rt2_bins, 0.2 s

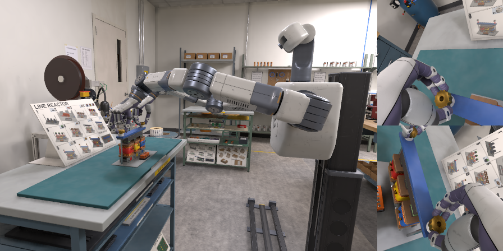R 746 -121 1025, -1 -1 -100, 68 74 -1, 22, tips 15 30 123, 24 66 125, 6 67 125, -10 41 64, -22 39 58. L 749 90 1026, -1 1 -100, -73 -68 0, 22, tips 16 -29 124, 25 -66 126, 6 -67 125, -10 -40 65, -21 -39 59. Base. Camera 277 977 1223, 20 -96 -18, -98 -21 2

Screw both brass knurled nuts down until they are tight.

0 128 128 128 128 129 59 240 129 136 124 128 122 126 128 123 126 128 128 127 128 128 127 129 128 128 129 127 59 238 129 123 126 127 132 127 128 131 127 128 128 127 128 128 127 128 128 128
